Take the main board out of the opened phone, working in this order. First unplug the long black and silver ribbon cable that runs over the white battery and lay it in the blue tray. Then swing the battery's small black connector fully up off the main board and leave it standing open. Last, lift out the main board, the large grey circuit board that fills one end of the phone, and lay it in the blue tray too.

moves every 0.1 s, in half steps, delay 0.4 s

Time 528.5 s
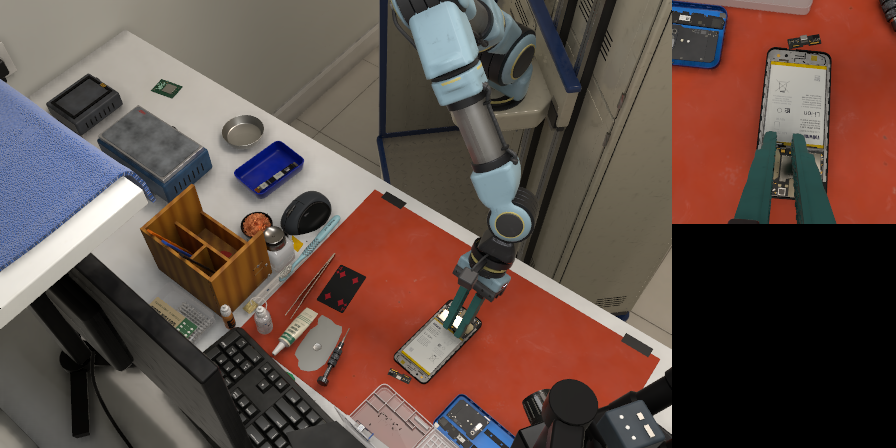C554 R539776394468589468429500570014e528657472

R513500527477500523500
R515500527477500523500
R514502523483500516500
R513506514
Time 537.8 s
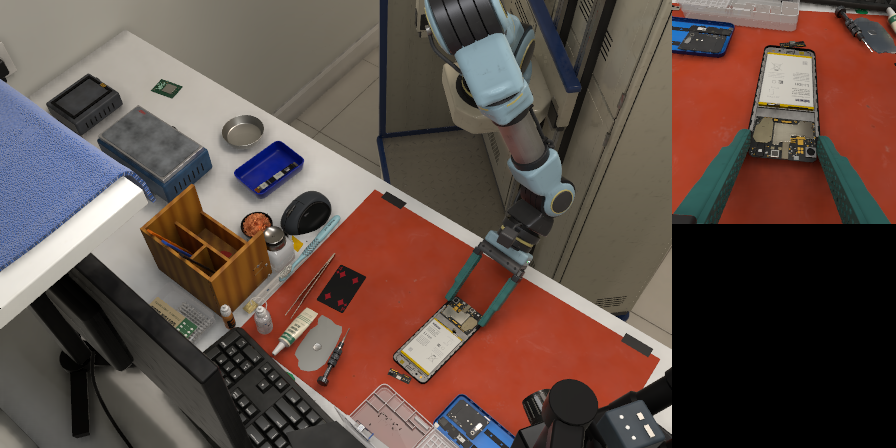C554 R546779404446564446429500570063e540660460

R503480503
hold
hold
hold
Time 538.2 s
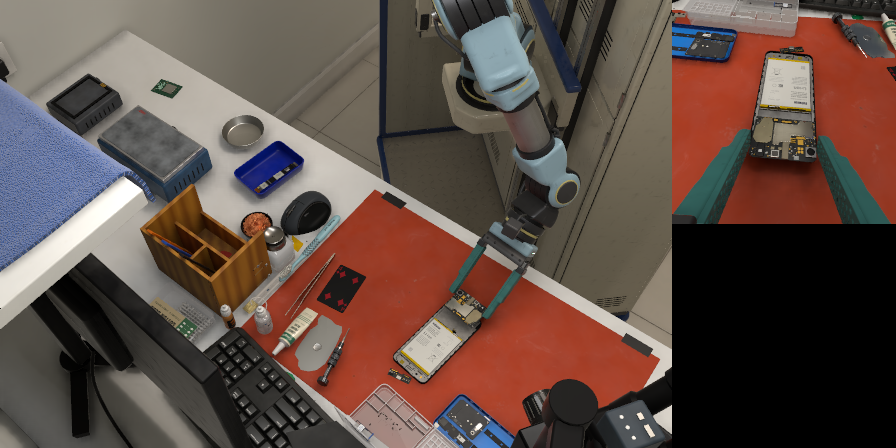C554 R547774405446565446429500570063e542656465

R487482509500508500500
R472462519500516500500
R456442529500522500500
R443430538500528500500
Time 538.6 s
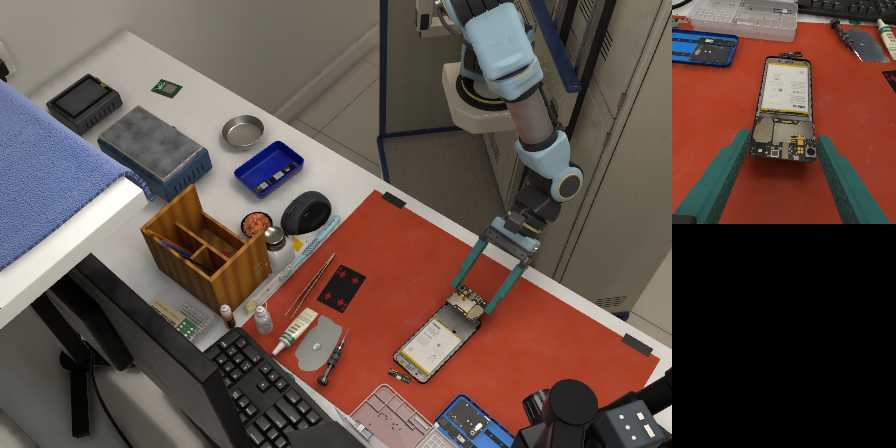C554 R548772406446565446429500570063e543654467

R437436544500532500500
R434452550502534501500
R431472553502536501500
R430488557500536500500
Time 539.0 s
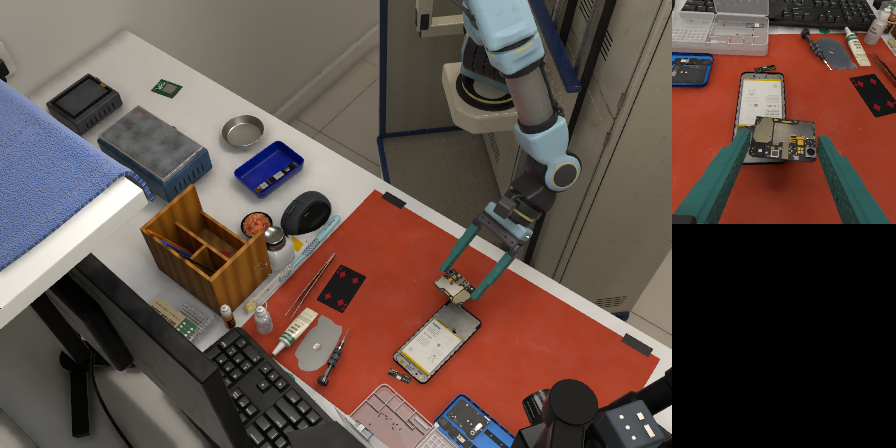C554 R540763410440565453439500579063e545648475

R427496558500536500500
R427498560501536498500e483498516
R428498563501536498500
R431498568500536500500
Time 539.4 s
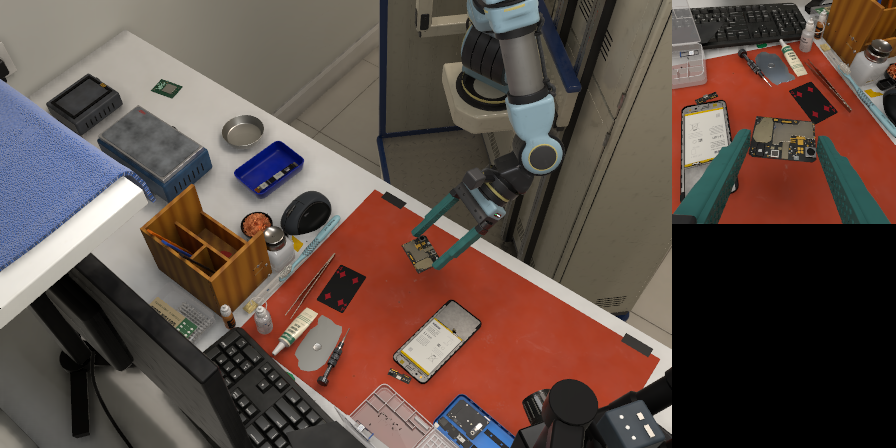C554 R526754421430565470461500592063e549640489

R432498570502536501500
R430498569502536501500
R431498568500536500500
R433500568501538498500
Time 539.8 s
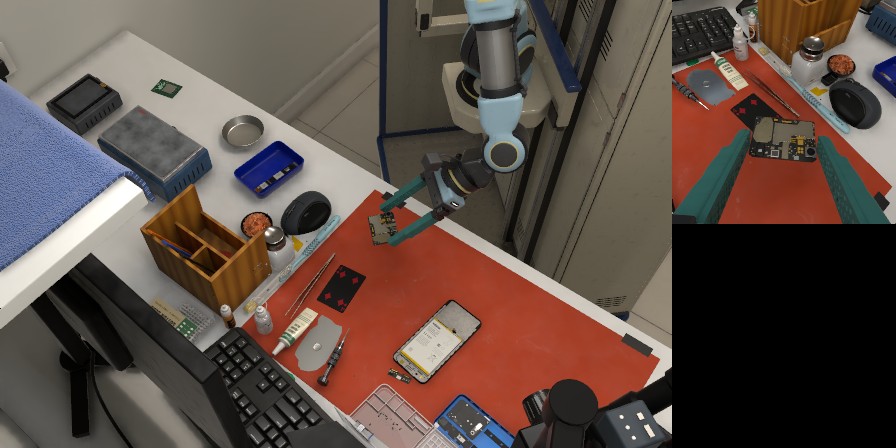C554 R510754435426566490487501599063e546639493

R431500566501538498500
R430498563500536500500
R430498561500536500500
R432502562500536500500e460512507
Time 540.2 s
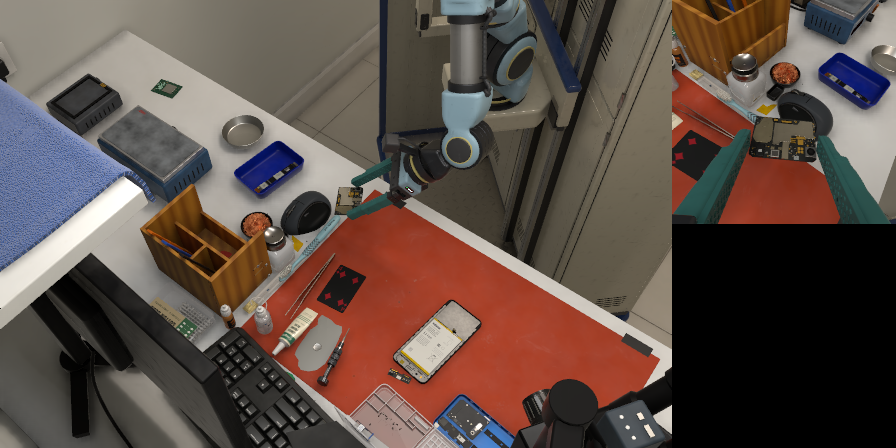C554 R494754450426567511515500599063e543639497

R433510560500536500500e451518505
R433518560498534499500
R436526555500532500500
R444530549500530500500
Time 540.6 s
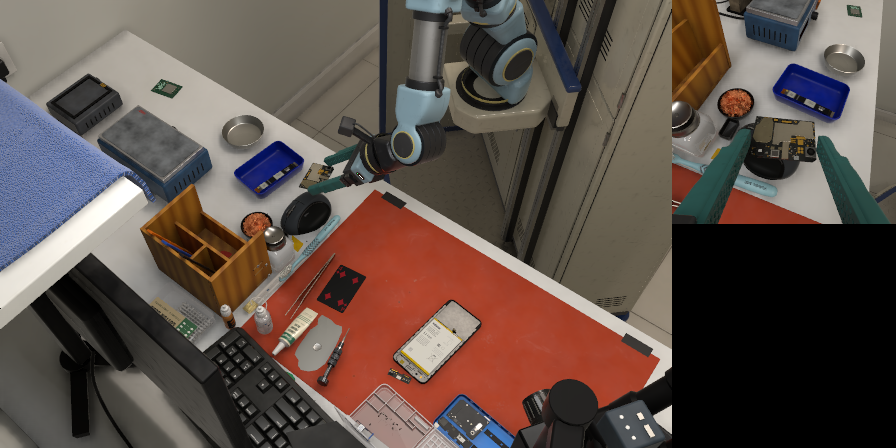C554 R479754464433567531542500591063e538640499

R458526536500522500500
R469516527500514500500
R484508514499508502500
hold
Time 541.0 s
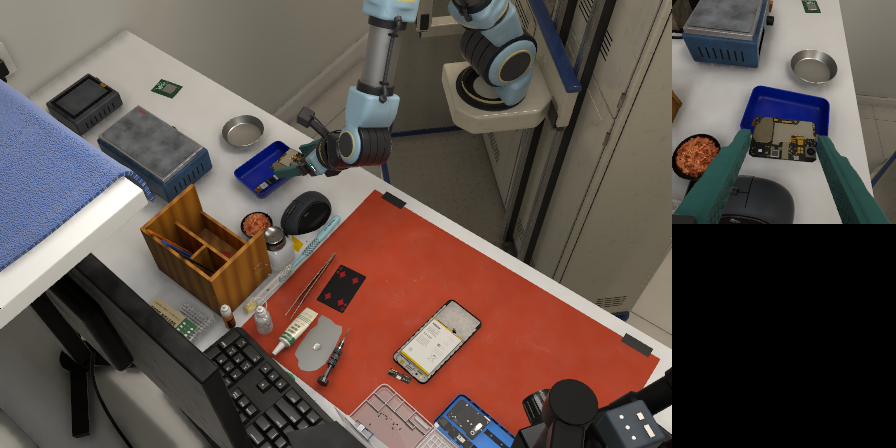C554 R464759477444568547564500577063e526645499

R502498501500500500500
hold
hold
R485518515
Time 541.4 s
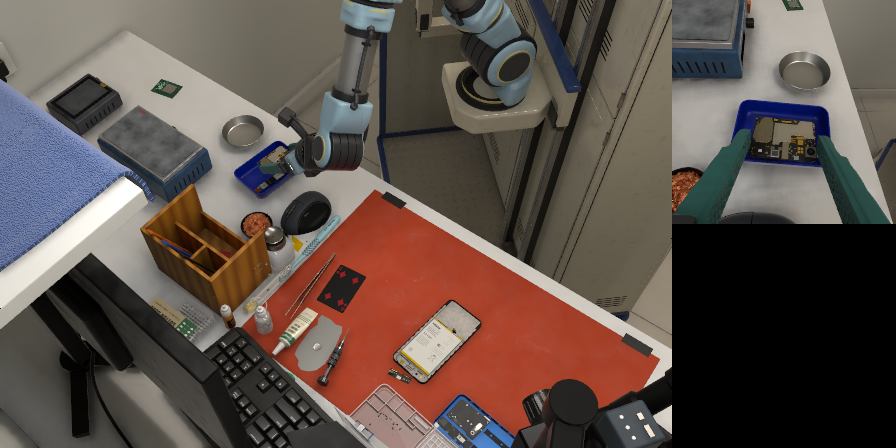C554 R459762482449568552572500570063e519649498

R469536529498500499500
R465546536497500497500
R468544532
R479540521
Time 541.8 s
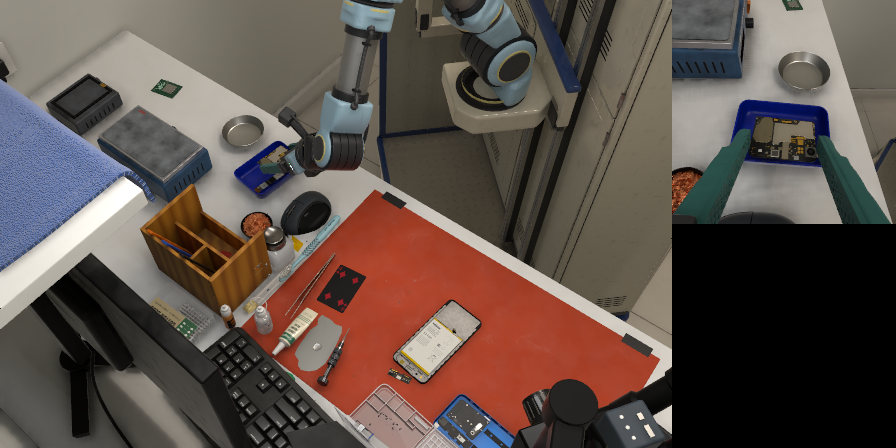C554 R459763482449568552571500570063e519649498

R491536510
R497530503
R499522502
R502514501e487510502
